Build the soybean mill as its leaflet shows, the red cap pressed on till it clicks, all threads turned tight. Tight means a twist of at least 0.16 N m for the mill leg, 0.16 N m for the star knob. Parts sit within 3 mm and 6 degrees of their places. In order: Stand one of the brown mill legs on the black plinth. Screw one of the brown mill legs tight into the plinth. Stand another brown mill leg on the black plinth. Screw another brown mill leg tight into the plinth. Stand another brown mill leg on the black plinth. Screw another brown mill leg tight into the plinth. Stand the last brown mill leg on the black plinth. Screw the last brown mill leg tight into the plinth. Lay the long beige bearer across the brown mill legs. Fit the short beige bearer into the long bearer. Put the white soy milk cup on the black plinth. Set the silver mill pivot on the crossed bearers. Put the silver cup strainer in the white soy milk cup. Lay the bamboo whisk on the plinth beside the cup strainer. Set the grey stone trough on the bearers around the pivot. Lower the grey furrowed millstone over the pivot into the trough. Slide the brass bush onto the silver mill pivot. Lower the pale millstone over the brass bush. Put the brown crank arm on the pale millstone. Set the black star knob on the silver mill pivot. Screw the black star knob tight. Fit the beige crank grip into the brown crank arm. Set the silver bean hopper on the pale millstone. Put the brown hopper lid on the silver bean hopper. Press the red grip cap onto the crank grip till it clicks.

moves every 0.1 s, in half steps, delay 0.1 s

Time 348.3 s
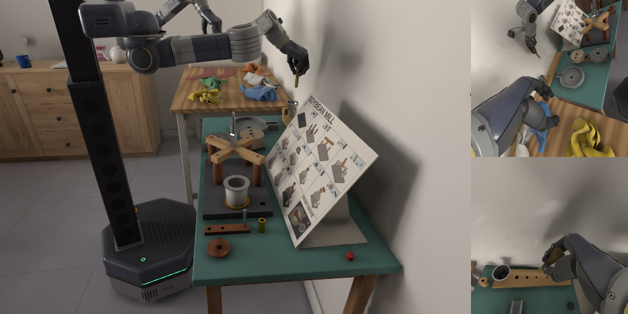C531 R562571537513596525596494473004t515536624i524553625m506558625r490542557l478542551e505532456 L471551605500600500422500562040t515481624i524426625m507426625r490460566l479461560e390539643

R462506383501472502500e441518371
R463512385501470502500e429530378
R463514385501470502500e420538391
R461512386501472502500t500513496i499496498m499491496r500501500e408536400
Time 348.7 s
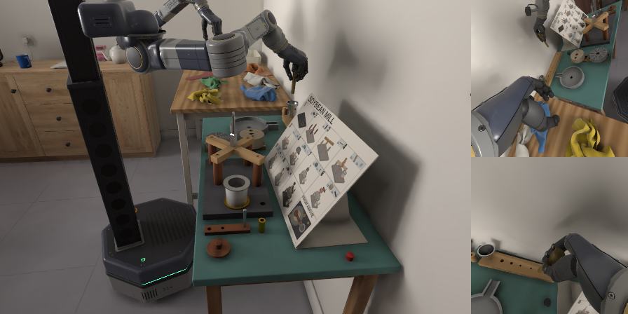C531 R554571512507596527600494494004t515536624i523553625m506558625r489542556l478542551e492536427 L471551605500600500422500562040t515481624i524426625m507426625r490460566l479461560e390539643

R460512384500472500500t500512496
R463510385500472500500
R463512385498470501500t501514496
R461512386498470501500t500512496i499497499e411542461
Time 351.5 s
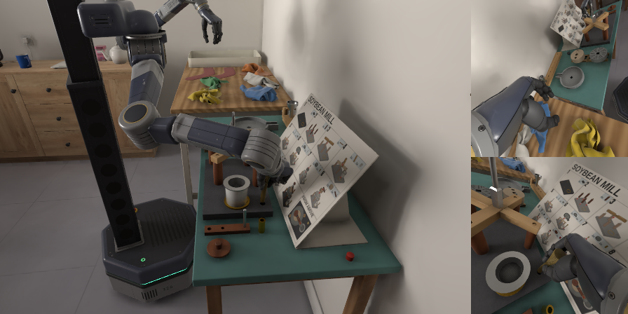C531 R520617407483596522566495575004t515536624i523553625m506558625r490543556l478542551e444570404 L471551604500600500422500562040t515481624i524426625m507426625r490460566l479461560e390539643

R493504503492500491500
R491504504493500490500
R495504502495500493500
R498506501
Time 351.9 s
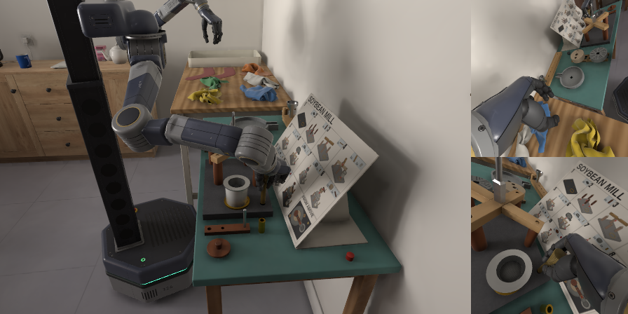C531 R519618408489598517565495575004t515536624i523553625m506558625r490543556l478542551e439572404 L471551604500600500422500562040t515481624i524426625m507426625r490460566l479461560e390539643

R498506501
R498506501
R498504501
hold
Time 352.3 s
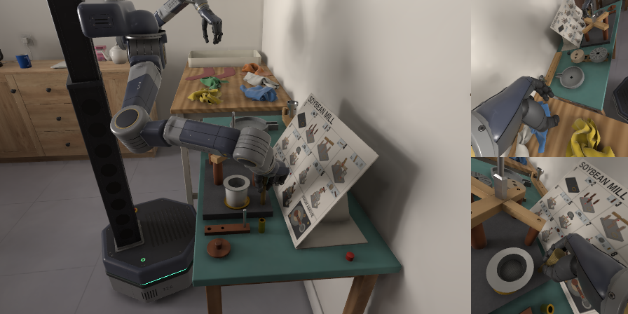C531 R519619408490598516565495576004t515536624i523553625m506558625r490543556l478542551e438573405 L471551604500600500422500562040t515481624i524426625m507426625r490460566l479461560e390539643

hold
hold
R497504499499500498500t499509497i500498499
R497512499
R498514501
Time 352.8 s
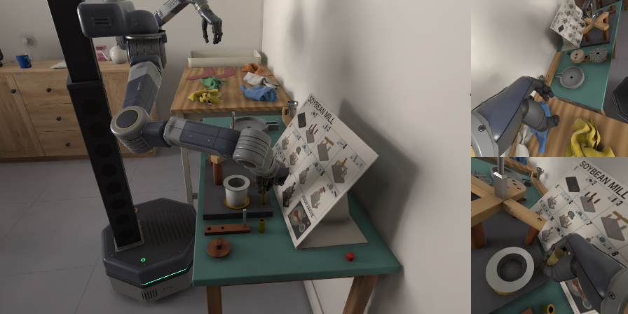C531 R519620408490598515565495576004t515536624i523553625m506558625r490543556l478542551e438574405 L471551604500600500422500562040t515481624i524426625m507426625r490460566l479461560e390539643

R498512501
R498508501t500510497m500491496
R498504501t500511497
Rt500512496i499498499
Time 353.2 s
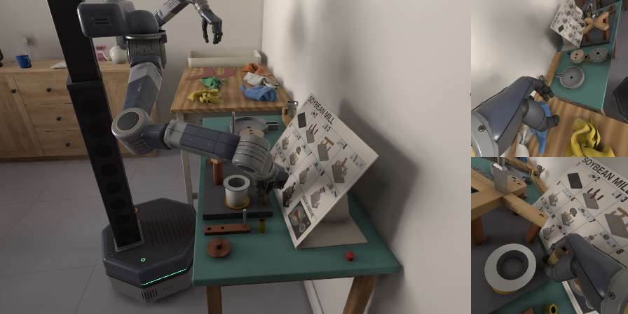C531 R519623408491598515565495576004t515536624i524553625m506558625r490543556l478542551e438575406 L471551604500600500422500562040t515481624i524426625m507426625r490460566l479461560e390539643

Rt500513496i499497499m500490495
Rt500514495i499496499
Rt500515495m500489495
Rt500511496i499497499m499492496
Rt500504499i500499500m500497499
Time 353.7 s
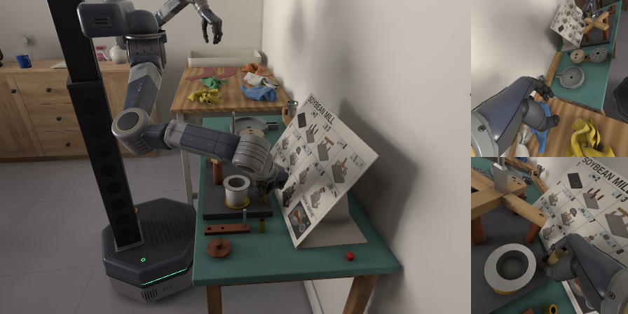C531 R519623408491598515565495576004t515536624i524553625m507557625r490543556l478542551e438575406 L471551604500600500422500562040t515481624i524426625m507426625r490460566l479461560e390539643

Rt500499500i500501500m500501500
Rt500498500i500503500m500502500
Rt500497500i500504500m500503500
Rt500496500i500505500m500504500
Rt500488500i500515500m500512500r500499502l500498504
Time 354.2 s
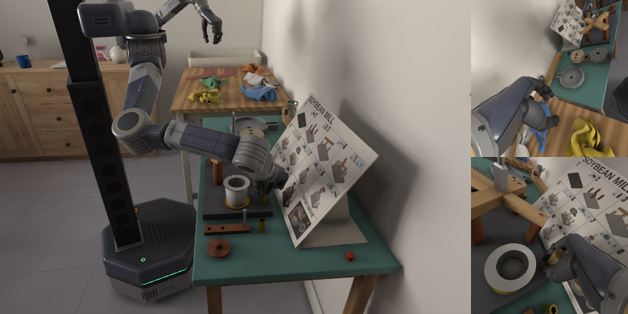C531 R519623408491598515565495576009t515533624i524555625m506560626r490543556l478542551e438575406 L471551604500600500422500562040t515481624i524426625m507426625r490460566l479461560e390539643

Ri500515500m500512500r500498506l500499503
R498496501m500509500r500499504l501498506
Rm500503500l501500503
Ri500502500r500498503l500500503
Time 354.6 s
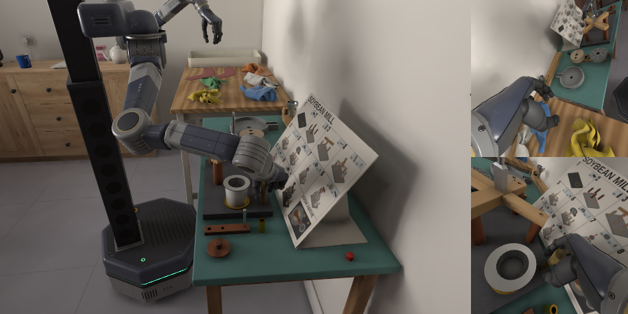C531 R519623408490598515565495576033t515523624i524570625m506572626r490541561l478540554e438575406 L471551604500600500422500562040t515481624i524426625m507426625r490460566l479461560e390539643

Rr500498504l500500502
hold
hold
R497496499t500499500i500501500m500501500r500501501l501500501 L497500499i500501500
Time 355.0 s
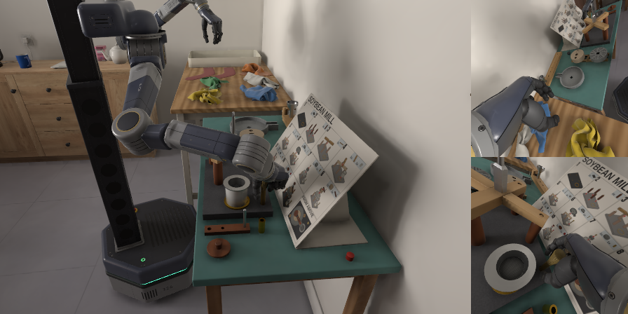C531 R519623408490598515565495576036t515521624i524572625m506572626r490539564l478540558e438575406 L471551604500600500422500562040t515481624i524426625m507426625r490460566l479461560e390539643

R497478499t500491500i500509500m500509500r500501501 L499506494500498500500t500495500i500505500m500505500
R498456501t500490500i500510500r500501501 L503516486502494499500
R498432501i500508500l500499501e498468486 L506524478501492497500i500505500
R497412503500498500500e499458483 L508532473501490497500t500496500i500505500m500505500
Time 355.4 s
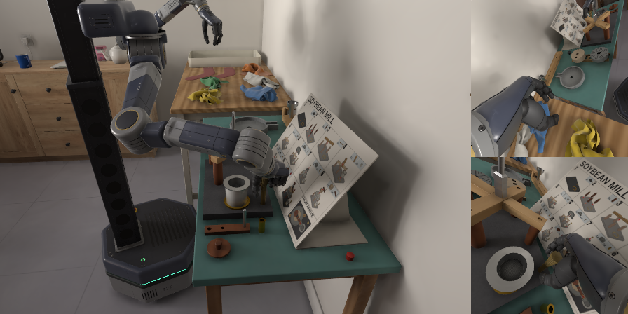C531 R519619408491598515565495576049t515515624i524579625m506579626r490540565l479540559e438574405 L472552603500600501421500561033t515477624i524430625m507429625r490460566l479461560e390540643

R500406526500496500500e503464486 L510538467502488499500t500497500
R508410553497492499500e508466488 L512540462504486498500t500497500
R515432583496488500500e516476493 L512542462503486497500t501492498i499504499m499503499r500500499l500500499
R517458604496484500500e526488500 L512542462503486497500t500499500i499500500m500501500r501500500l500501500
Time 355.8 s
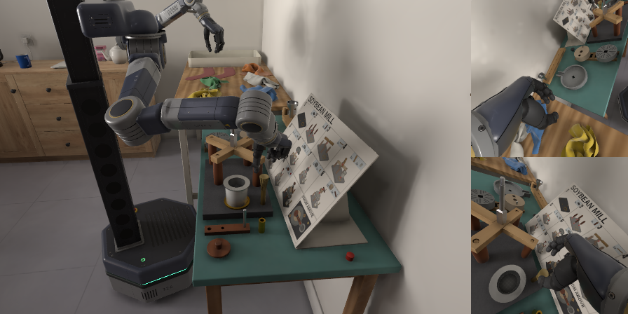C531 R520599414490599514563495578055t515511624i524582625m506581626r490540566l478539560e438565401 L475560596501600503415500553025t515474624i524434625m507434625r490460566l479461560e391541643

R518478615496482500500e535498504 L512542462503486497500t500495499i499503499m500503499r500500499l500500499
R518488616496482500500e542496506 L514542461503486497500t499503501i500498501m500499501r500500501l501500500
R519494618495482498500 L514544461502486499500
R516494617495482498500 L512542462502486499500
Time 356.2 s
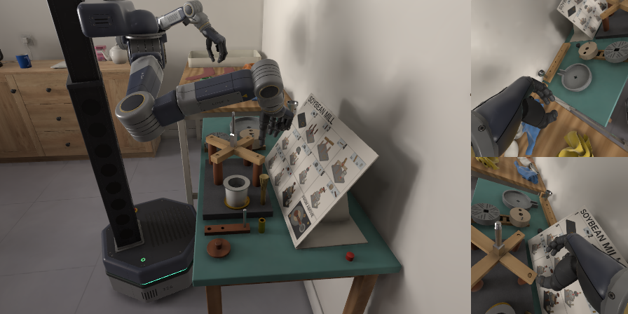C531 R524593438489599508552499585055t515511624i524582625m506581626r490540566l478539560e446563402 L478570587503600505410500544018t515469623i523436625m506436625r490460566l478461559e395541643

R516494617495482498500e566490517 L512542462503486497500
R519494618495482498500e572482521 L511542460503486497500
R518496616495482498500 L511542460504486498500
R516496617495482498500 L512542462504484498500
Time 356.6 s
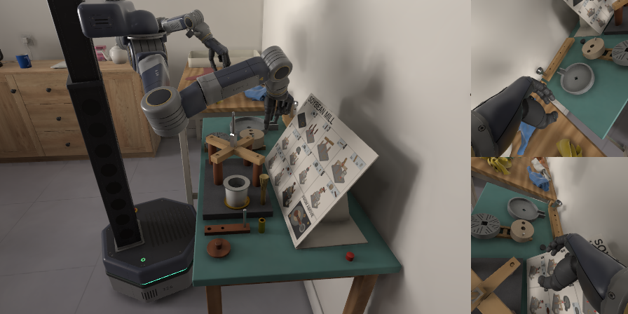C531 R529592464489599502539503592055t515511624i524582625m506581626r490540566l478539560e460561406 L481580578503600507406500534023t515472624i523434626m506434625r490460567l479461559e403540642

R516494617495482498500 L514542461504484498500
R518494616494482496500e582478552 L514542461504486498500
R518496616496482495500e582476562 L512542462504486498500
R516496617496482495500e580478572 L512542462502486499500
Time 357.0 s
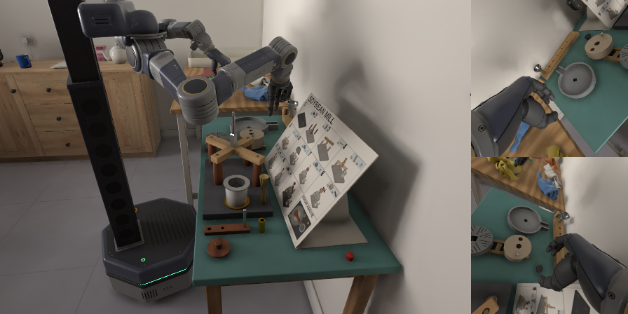C531 R533591489491599495526507596055t515511624i524582625m506581626r490540566l478539560e479557416 L485590570502599510403500523023t515472624i523434626m506434625r490460567l479461559e416542638

R516494617496482495500e575480581 L512542462502486499500
R516494617494482496500e571480593 L512542462504486498500
R516500617494482496500e564480601 L512542462504486498500
R516508615496482495500e551488602 L512544462504486498500
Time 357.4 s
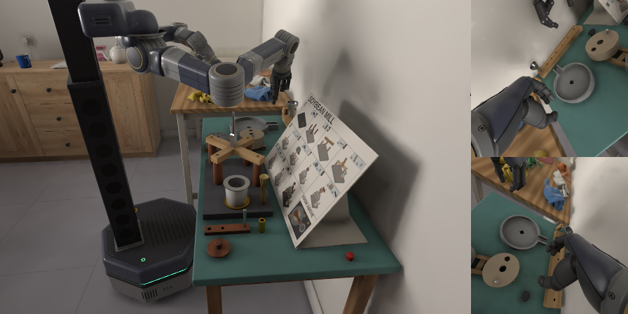C531 R538591515494599490512511599055t515511624i524582625m506581626r490540566l478539560e495552434 L488599562501599513401500512023t515472624i523434626m506434625r490460567l479461559e429546631

R515524609498482495500e541496602 L512544462504488498500
R514546601498484495500 L510544463502488499500
R513570584498486495500 L512546467503488501500
R509588566498490496500 L510546467504488500500e537524455
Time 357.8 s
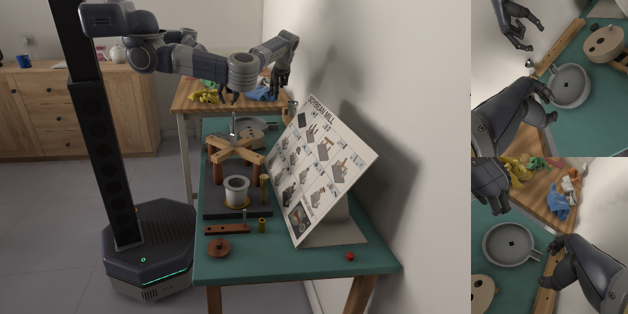C531 R542597540498599486499514599055t515511624i524582625m506581626r490540566l478539560e505551456 L491609553500599515400500502023t515472624i523434626m506434625r490460567l479461559e441552621

R505592541499494498500 L508544473504490498500e529522461
R503584521499496498500 L506538478502492499500e519520470
R501568506 L503530488
R499552503 L499524494
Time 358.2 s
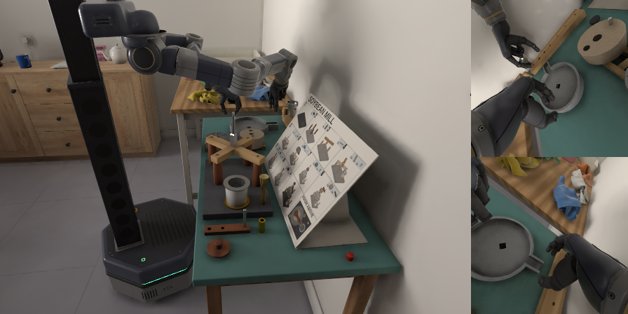C531 R543616550500599484493516598055t515511624i524582625m506581626r490540566l478539560e505559469 L494619548499598517400500494023t515472624i523434626m506434625r490460567l479461559e447557613

R496538502 L497518499
R497524499 L498510501
R497512499 L498506501
R497504499
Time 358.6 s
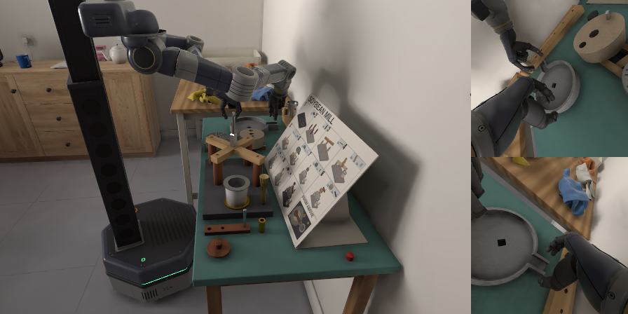C531 R543624551501599484493516599055t515511624i524582625m506581626r490540566l478539560e504564470 L494623547499598517400500494023t515472624i523434626m506434625r490460567l479461559e447559611

hold
hold
R499510498 L498510501
R499522498 L498522501
